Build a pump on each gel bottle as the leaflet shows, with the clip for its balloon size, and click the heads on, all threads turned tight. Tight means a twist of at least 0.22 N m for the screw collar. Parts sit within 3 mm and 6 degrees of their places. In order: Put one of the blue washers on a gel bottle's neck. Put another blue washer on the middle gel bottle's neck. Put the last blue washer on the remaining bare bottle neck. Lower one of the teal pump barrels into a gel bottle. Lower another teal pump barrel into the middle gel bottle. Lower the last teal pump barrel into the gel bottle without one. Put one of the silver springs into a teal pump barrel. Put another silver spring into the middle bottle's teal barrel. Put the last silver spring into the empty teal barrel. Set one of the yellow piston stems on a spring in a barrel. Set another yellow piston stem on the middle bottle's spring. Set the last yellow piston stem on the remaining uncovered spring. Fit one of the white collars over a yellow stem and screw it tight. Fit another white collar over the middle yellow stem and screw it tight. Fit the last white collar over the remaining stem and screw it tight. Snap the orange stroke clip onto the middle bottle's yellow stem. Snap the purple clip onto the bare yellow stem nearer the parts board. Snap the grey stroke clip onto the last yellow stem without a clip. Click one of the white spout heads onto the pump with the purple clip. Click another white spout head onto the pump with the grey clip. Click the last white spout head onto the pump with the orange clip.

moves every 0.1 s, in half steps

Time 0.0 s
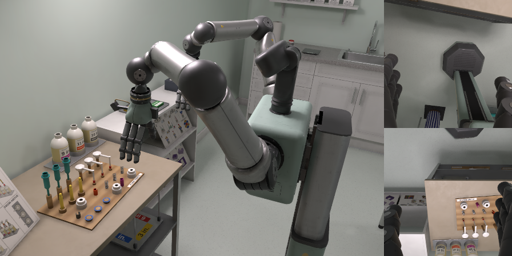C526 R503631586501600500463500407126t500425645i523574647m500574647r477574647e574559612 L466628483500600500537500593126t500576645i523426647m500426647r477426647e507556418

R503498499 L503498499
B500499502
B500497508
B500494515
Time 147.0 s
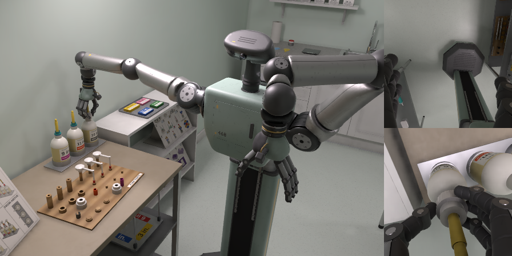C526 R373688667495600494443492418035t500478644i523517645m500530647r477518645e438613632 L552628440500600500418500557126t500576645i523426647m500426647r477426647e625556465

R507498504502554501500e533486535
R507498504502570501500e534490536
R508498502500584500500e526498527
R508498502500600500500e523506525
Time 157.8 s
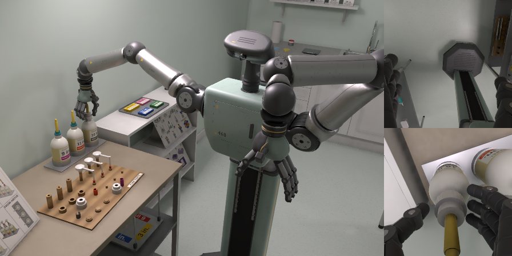C526 R372689666500600501448500414051t500465645i523534647m500534646r477532646e442593628 L552628440500600500418500557126t500576645i523426647m500426647r477426647e625556465

R502498501499390502500
R502498501501388503500
R502498501501390503500
R500498500500392500500t500501500
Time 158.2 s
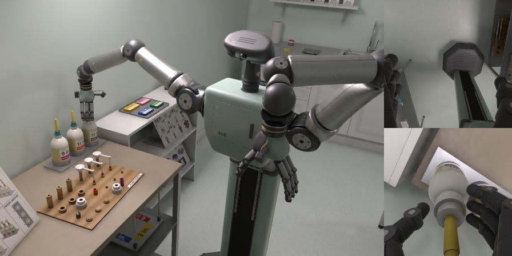C526 R372689666499600500530500405051t500465645i523533647m500534646r477533646e442591625 L552628440500600500418500557126t500576645i523426647m500426647r477426647e625556465

R500498500500390500500t500504500i500496500m500496500r500496500
R503498499501392503500t500508500i500493500m500493500r500493500
R504498500501418503500t500510500i500490500m500490500r500490500
R504496500500464500500t500512500i500489500m500489500r500489500
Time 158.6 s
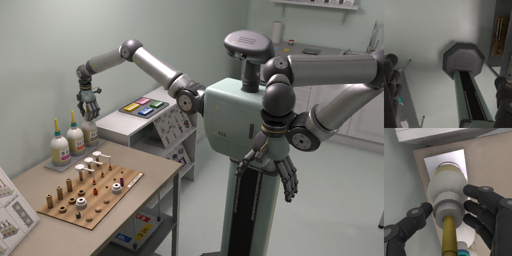C526 R372690666500600500587500451039t500471645i523527647m500528647r477526646e440590622 L552628440500600500418500557126t500576645i523426647m500426647r477426647e625556465

Rt500512500i500488500m500499500r500489500
R502498501t500506498i500500499m500498499r500500499
Rt500513494i500499498m500492497r500499498
Rt500519491i500496497m500486496r500495497
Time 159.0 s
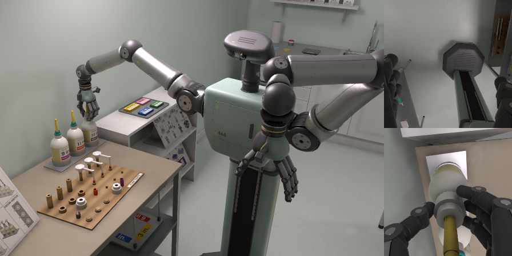C526 R372689667500600500589500454036t500474645i523521646m500528647r477521646e440591622 L552628440500600500418500557126t500576645i523426647m500426647r477426647e625556465

R505498499499530502500t500520492m500486496
R505496499500576500500t500521492i500494498m500484496r500493498e502500504
R507496500500606500500m500483496
R507496500500612500500i500498500r500494499
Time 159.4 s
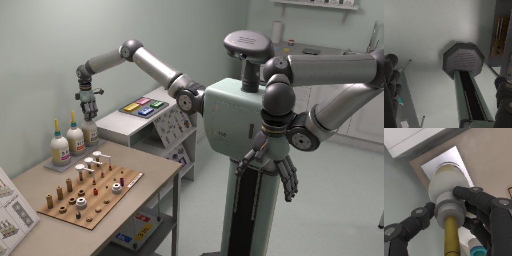C526 R372690667500600500567500426035t500476644i523515643m500528647r477519645e441590623 L552628440500600500418500557126t500576645i523426647m500426647r477426647e625556465

R505496499500614500500
R504496500500616500500
R503496499500616500500
R503496499500612500500
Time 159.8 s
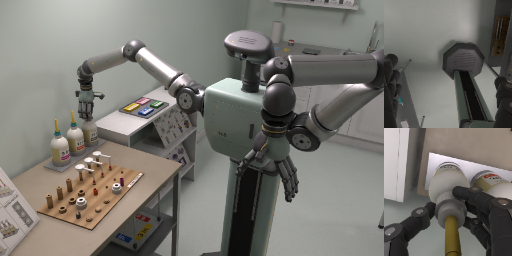C526 R373690667500600500477500403035t500476644i523515644m500529647r477519645e442592627 L552628440500600500418500557126t500576645i523426647m500426647r477426647e625556465

R503496499500614500500
R503496499500614500500e497518510
R502496501500614500500
R502496501500612500500t500519493i500498499m500481495r500493498
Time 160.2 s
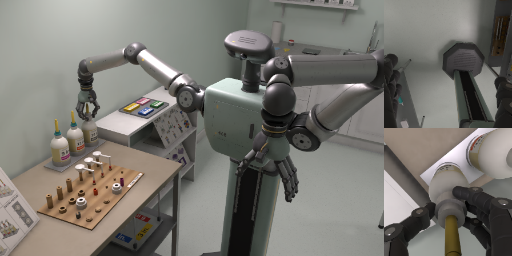C526 R373690666499600500411499454035t500476644i523515644m500529647r477519645e443596630 L552628440500600500418500557126t500576645i523426647m500426647r477426647e625556465

R501496503501612498500
R501496503501614498500
R502496504500612500500
R502496504500612500500t500518493m500483495r500495498e488528497
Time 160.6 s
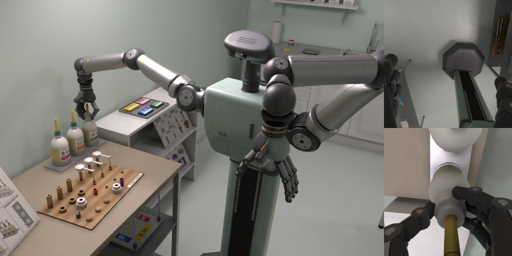C526 R373690665500600500407500536035t500476645i523514644m500529647r477518645e441603632 L552628439500600500418500557126t500576645i523426647m500426647r477426647e625556465

R503496506499582497500t500509497i500499500m500492498r500498499
R505496507501534498500t500501500i500501500m500500501r500501500
R506496506t500499500m500501500
R506496506500498500500i500502500m500501500r500501500
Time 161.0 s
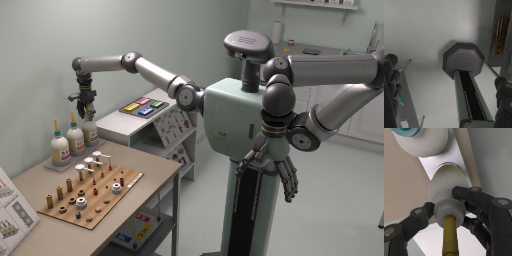C526 R372690665501600501426500568038t500474645i523515644m500530647r477519645e440606631 L552628439500600500418500557126t500576645i523426647m500426647r477426647e625556465

R506496506500468500500i500502500m500501499r500501500
R506496506502424501500t500500499i500503500m500502500r500502500
R504496505502396501500t500496500i500508501m500505500r500506501
R505496503500388500500t500492500i500516502m500507500r500512501
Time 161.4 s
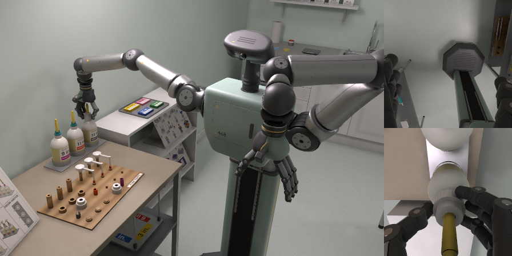C526 R372690666500600501403500526042t500472645i523520644m500532647r477521645e441602631 L552628440500600500418500557126t500576645i523426647m500426647r477426647e625556465

R503496502500386500500t500491500i500517502m500505500
R503498502499388502500t500495500i500511502m500502500
R502498501499388502500i500503501m500499500r500504500
R502498501502388501500m500498500
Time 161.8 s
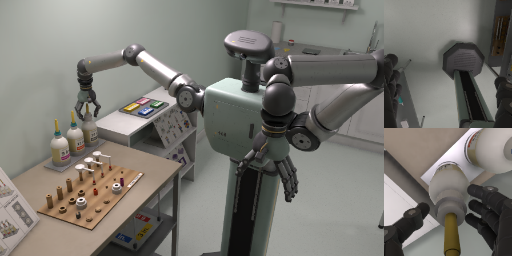C526 R373690666500600500418500443053t500465645i523534647m500536647r477532646e442596630 L552628440500600500418500557126t500576645i523426647m500426647r477426647e625556465

R502498501502390501500m500497500
R502498501499388502500
R502498501499388502500
R503498499502388501500
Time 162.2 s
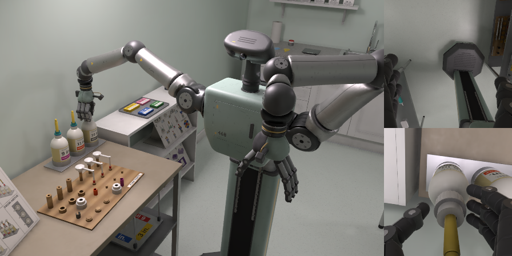C526 R372690666500600500489500401050t500465645i523533647m500534647r477533646e442592627 L552628440500600500418500557126t500576645i523426647m500426647r477426647e625556465

R502496501501392503500
R502496501499390502500e491494481
R502498501500390500500t500504500i500496500m500496500r500497500
R503498499502390501500t500507500i500492500m500492500r500493500
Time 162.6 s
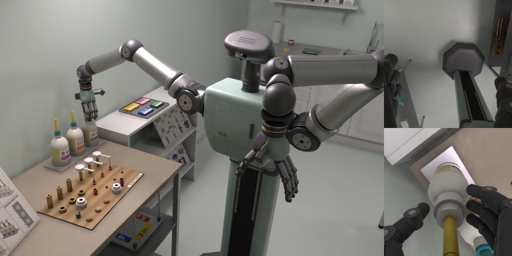C526 R372690666500600500566500425049t500466645i523533647m500533647r477532646e440591622 L552628440500600500418500557126t500576645i523426647m500426647r477426647e625556465

R501498498499418502500t500510500i500490500m500490500r500490500
R503498499499464502500t500512500i500489500m500489500r500489500
Rt500512500i500489500m500500499r500489501
Rt500504499i500499500m500496499r500501500
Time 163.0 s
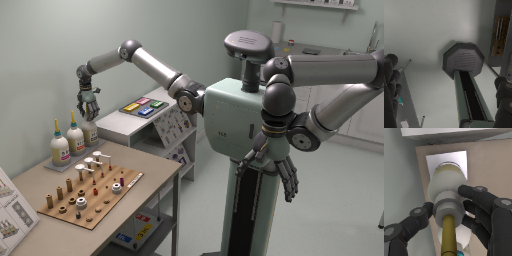C526 R372690666499600500589501455036t500473646i523520647m500528648r477521647e439590621 L552628440500600500418500557126t500576645i523426647m500426647r477426647e625556465

Rt500511495i500498498m500490497r500499498
R504498500498532499500t500518492i500496497m500484496r500495497
R504498500498578499500t500519492i500494497
R506498501500604500500t500520492i500493498m500482495r500493498
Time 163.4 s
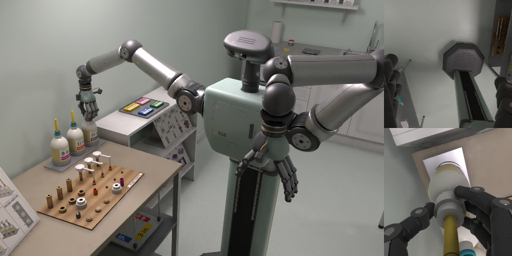C526 R372690666500600500574500432035t500476644i523516644m500528647r477519645e440591623 L552628440500600500418500557126t500576645i523426647m500426647r477426647e625556465

R507496500500612500500t500520493m500481495
R505496499500614500500i500496499m500480495
R504496500500612500500i500497500
R504496500500614500500
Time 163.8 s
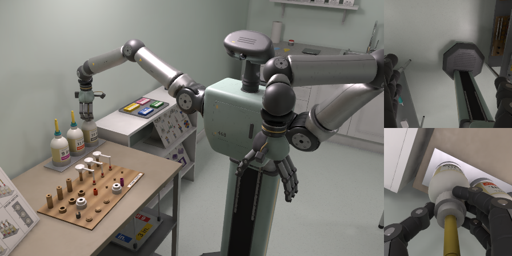C526 R372690667499600500498500400034t500476644i523515644m500528647r477518645e442591626 L552628440500600500418500557126t500576645i523426647m500426647r477426647e625556465

R504496500500614500500
R503496499498612499500
R502496501498612499500
R502496501501610498500
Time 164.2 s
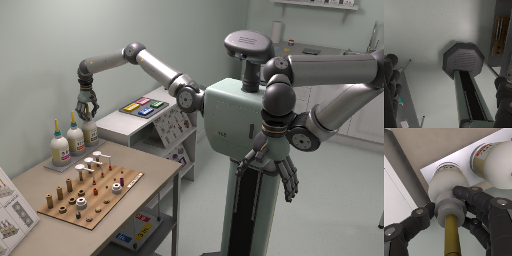C526 R373690666500600500423500436034t500476644i523515645m500529647r477518645e442596630 L552628440500600500418500557126t500576645i523426647m500426647r477426647e625556465

R502496501501612498500e492522502
R502496501500612500500
R501496503500614500500
R502496504501612498500
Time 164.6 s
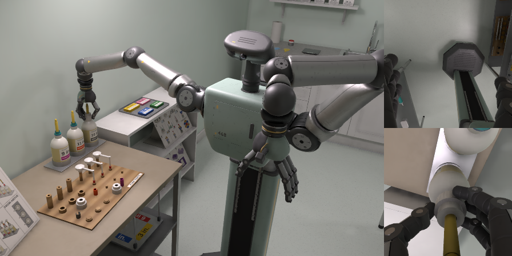C526 R373690665500600500401500516034t500476644i523515645m500528647r477518645e441601631 L552628439500600500418500557126t500576645i523426647m500426647r477426647e625556465

R502496504501612498500t500518493i500496498m500481495r500496499
R502496504501582498500t500509497i500498499m500491498r500498499
R504496505500536500500t500501500i500501500m500500501r500501500
R506496506502506501500t500499500m500501500
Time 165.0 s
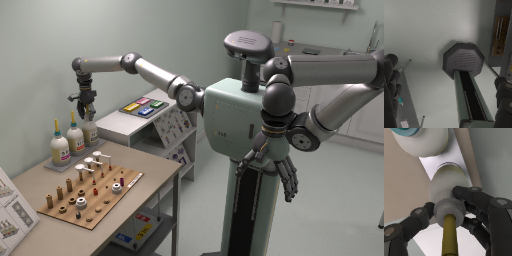C526 R372690665501600499427501568036t500475645i523515645m500529648r477518645e439607631 L552628440500600500418500557126t500576645i523426647m500426647r477426647e625556465

R506496506502496501500i500502500m500501500r500501500
R504496505500466500500m500501499r500501500
R504496505502422501500t500500499i500503500m500502499r500502500
R504498505502394501500t500496500i500507501m500505500r500507501
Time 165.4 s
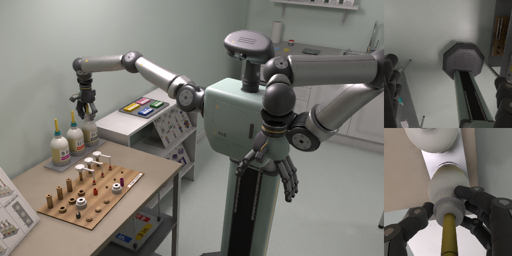C526 R372690666501600500411500546040t500473645i523518645m500531647r477519645e440604631 L552628440500600500418500557126t500576645i523426647m500426647r477426647e625556465

R504496505501386503500t500491500i500516501m500507500r500512501e509464496
R503498502501386503500t500491500i500517501m500505500r500511502
R504498500499388502500t500495500i500511500m500501499r500508501
R502498501500390500500i500503500m500498499
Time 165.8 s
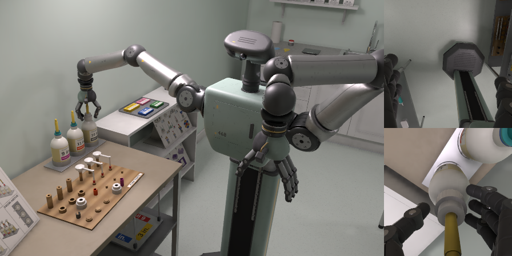C526 R373690666500600500407500462053t500465645i523534646m500536647r477531647e442597630 L552628440500600500418500557126t500576645i523426647m500426647r477426647e625556465

R501498503502390501500m500497500
R502498501501390503500m500498500
R502496501499390502500r500501500
R502496501500390500500
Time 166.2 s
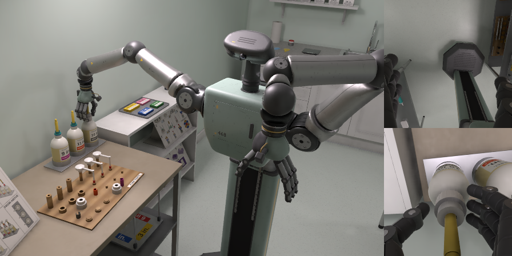C526 R372690666500600500467500406050t500465645i523534646m500534647r477532646e442593627 L552628440500600500418500557126t500576645i523426647m500426647r477426647e625556465

R502498501502390501500
R502498501499390502500
R501498498499388502500
R502498501501390503500t500504500i500497500m500496500r500496500
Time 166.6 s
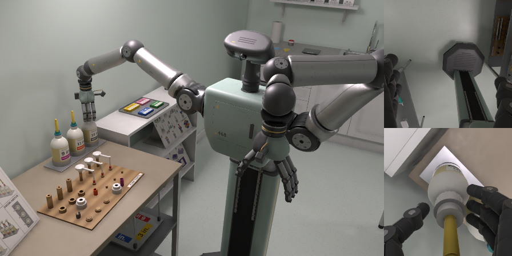C526 R372690666500600500549500413050t500465645i523534646m500533647r477533646e441591624 L552628440500600500418500557126t500576645i523426647m500426647r477426647e625556465

R502498501501390503500t500507500i500493500m500493500r500493500
R503498499500418500500t500510500i500490500m500490500r500490500
R503498499500466500500t500512500i500489500m500489500r500489500
R502498501499494502500t500512500i500489500m500501500r500489500
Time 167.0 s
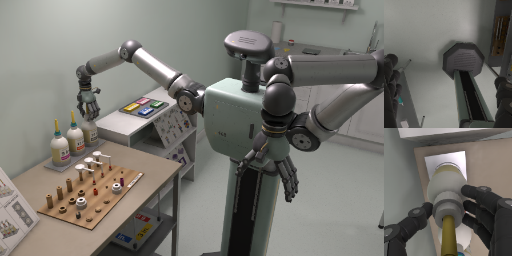C526 R372690666501600500589499454037t500472645i523524646m500528647r477524647e439591622 L552628440500600500418500557126t500576645i523426647m500426647r477426647e625556465

Rt500504499i500500499m500496499r500500499
Rt500511496i500499499m500491497r500499498
R505498499500526500500t500518492i500496498m500485496r500495497
R504498500500562500500t500519492i500494498m500485496r500493498
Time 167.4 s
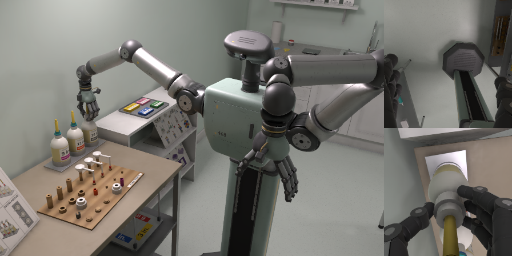C526 R372690666500600500585500448036t500475645i523520645m500529647r477520645e440591622 L552628440500600500418500557126t500576645i523426647m500426647r477426647e625556465

R504498500500586500500t500521492i500493498m500482496r500492498
R505496499498592499500
R505496499498594499500m500481495r500492498
R504496500500594500500e501504505
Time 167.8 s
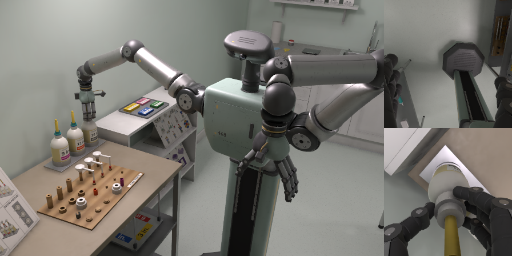C526 R372690667500600499534499406035t500476644i523515644m500529647r477519645e441592625 L552628440500600500418500557126t500576645i523426647m500426647r477426647e625556465

R504496500501592498500i500498500
R503496499501592498500
R503496499500576500500
R503496499500548500500
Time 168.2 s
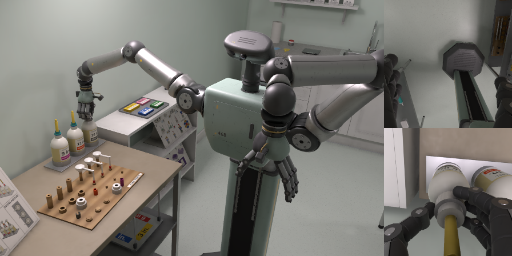C526 R373691666500600500470500405035t500476644i523516644m500529647r477519645e442593627 L552628440500600500418500557126t500576645i523426647m500426647r477426647e625556465

R502496501500530500500
R502496501502526501500t500513496i500501500m500484496r500496499
R502496501502526501500t500514495m500483496r500495499
R502496501500526500500t500516495i500499500m500482496r500494499
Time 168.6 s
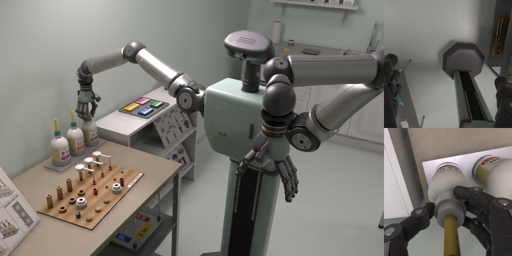C526 R373691666500600500451500413035t500476645i523516645m500529647r477519645e442594628 L552628440500600500418500557126t500576645i523426647m500426647r477426647e625556465

R502496501500526500500t500519493i500497499m500481495r500493498
R502496501500526500500t500520493r500492498
R502496501500526500500
R502496501500524500500
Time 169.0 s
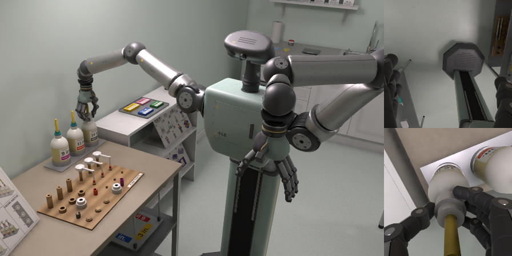C526 R373691666500600499433500426035t500476645i523515644m500529647r477519646e442595629 L552628440500600500418500557126t500576645i523426647m500426647r477426647e624556465

R502496501500520500500
R501496503502514501500
R501496503502510501500
R503498499500498500500
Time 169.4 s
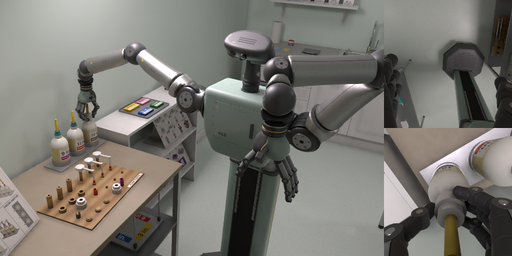C526 R373691666500600500425500434035t500476645i523515644m500529647r477518646e442595629 L552628440500600500418500557126t500576645i523426647m500426647r477426647e624556465

hold
hold
hold
hold
R502498501500508500500
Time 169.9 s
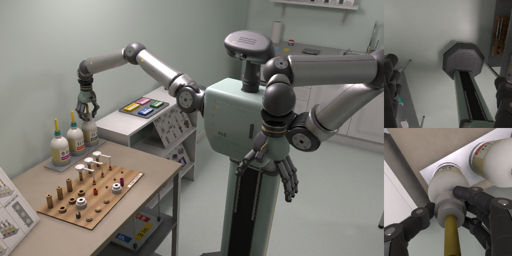C526 R373691666500600500427500432035t500476645i523515644m500529647r477518646e442595629 L552628440500600500418500557126t500576645i523426647m500426647r477426647e624556465

R502498501500512500500
R502498501500510500500
R502498501500504500500
hold
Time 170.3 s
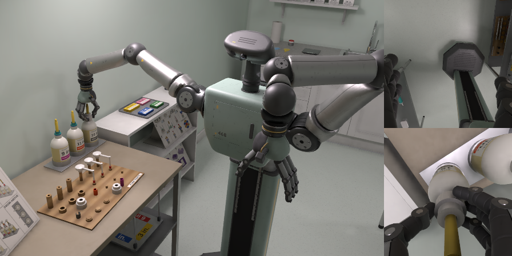C526 R373691666500600499423499436035t500476645i523515644m500529647r477518646e442596629 L552628440500600500418500557126t500576645i523426647m500426647r477426647e624556465

hold
R502498501500508500500
R503498499500516500500
R503498499500518500500
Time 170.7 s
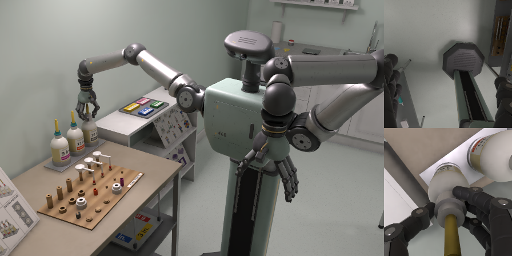C526 R373691666500600499419499442035t500476645i523515644m500529647r477518646e442596630 L552628440500600500418500557126t500576645i523426647m500426647r477426647e624556465

R502498501500518500500
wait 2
Rt500514495m500485496r500495498
Rt500505499i500499500m500495499r500498500
Rt500499500i500501500m500501500r500501500
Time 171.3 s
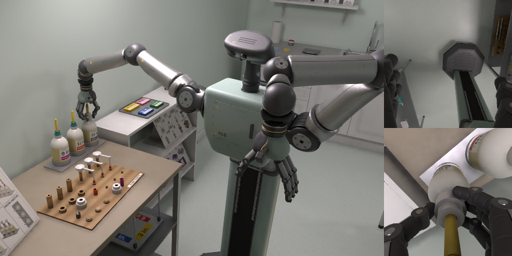C526 R373691666500600499416499446036t500475645i523515644m500529647r477518646e442597630 L552628440500600500418500557126t500576645i523426647m500426647r477426647e624556465

hold
Ri500502500m500501500r500501500
Rt500500499i500502500m500501500r500501500
Rt500498500i500504500m500503500r500504500
Rt500493500i500512501m500506500r500511500
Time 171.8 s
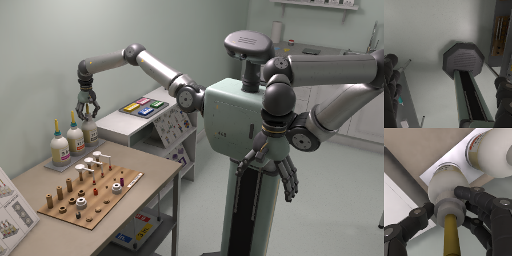C526 R373691666500600499415499447041t500473645i523518644m500532647r477521646e442597630 L552628440500600500418500557126t500576645i523426647m500426647r477426647e624556465

Rt500488500i500520502m500508500r500514501
Rt500491500r500512501
Ri500509501m500502499
Rm500499499
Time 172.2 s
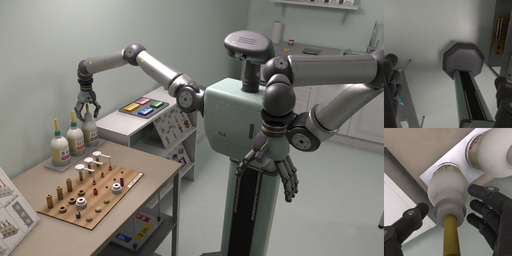C526 R373691666500600499415499447056t500464645i523535646m500538647r477534647e442597630 L552628440500600500418500557126t500576645i523426647m500426647r477426647e624556465

R504494500
R504484500498500503500m500498500
R504470500499500506500m500498500
R505456499
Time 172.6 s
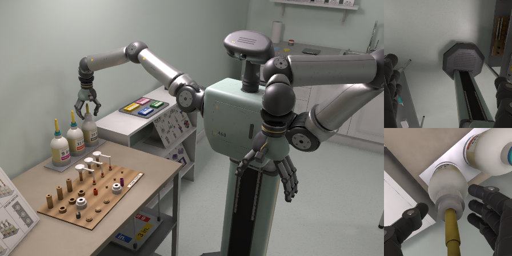C526 R373687666497600499415497447054t500463645i523535646m500536646r477535647e444594631 L552628440500600500418500557126t500576645i523426647m500426647r477426647e625556465

R510446492t500499500i500501500m500500501r500501500
R522450467500492500500m500501500
R535460440500482500500
R548478422500474500500
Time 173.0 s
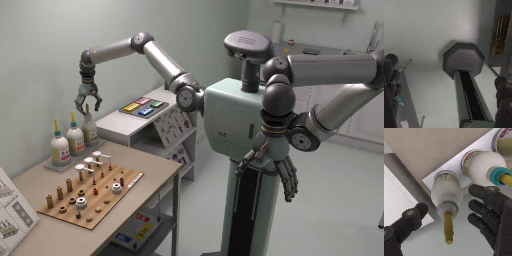C526 R378677657497600499421497439055t500463645i523536646m500536647r477535647e451584631 L552628440500600500418500557126t500576645i523426647m500426647r477426647e624556465

R554496411498470499500
R554512409498466499500e540462503
R551522409500464500500e532468500
R547528412500464500500m500499500e523480500
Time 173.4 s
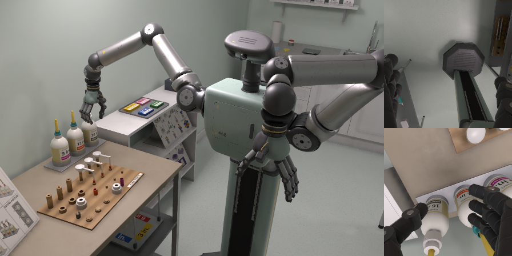C526 R389681636498600498439497421056t500463645i523536646m500536647r477535647e461574632 L552628440500600500418500557126t500576645i523426647m500426647r477426647e624556465

R545530415498464499500e514488499
R546534418498464499500
R545536420500464500500
R542536420499464502500
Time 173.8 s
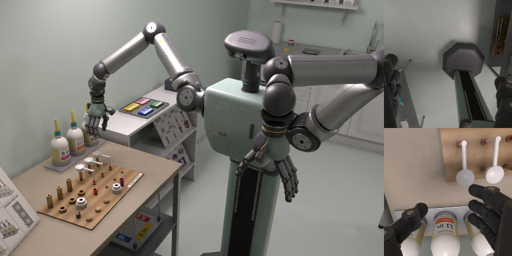C526 R399689618498600498463497407055t500463645i523536646m500536647r477535647e462572631 L552628440500600500418500557126t500576645i523426647m500426647r477426647e624556465

R541536422498464499500
R543538423498466499500
R542540420500464500500
R543540419499464502500
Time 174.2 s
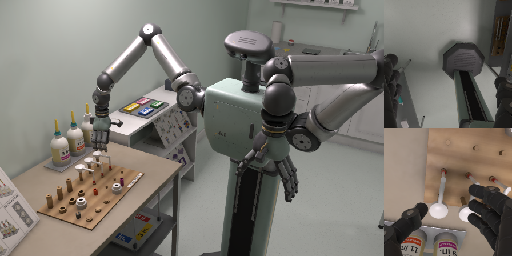C526 R407698600500600497490497401055t500463645i523536646m500536647r477535647e459574630 L552628440500600500418500557126t500576645i523426647m500426647r477426647e624556465

R543540419500464500500
R544538417500464500500
R547538412500464500500e453530477
R548536410500466500500e450536475
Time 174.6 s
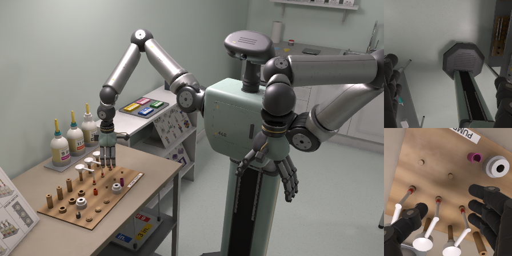C526 R417707581501600497517497402055t500463645i523536646m500536647r477535647e450580626 L552628440500600500418500557126t500576645i523426647m500426647r477426647e624556465

R547532412497468501500e450546475
R548528414497472501500
R543522426500478500500
R530514448500488500500
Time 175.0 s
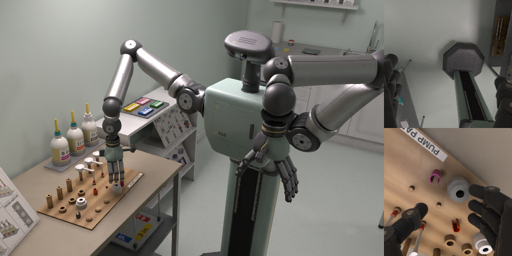C526 R426714564501600497536497407055t500463645i523536646m500536647r477535647e439591621 L552628440500600500418500557126t500576645i523426647m500426647r477426647e624556465

R518510469
R510504487
R505500499
hold
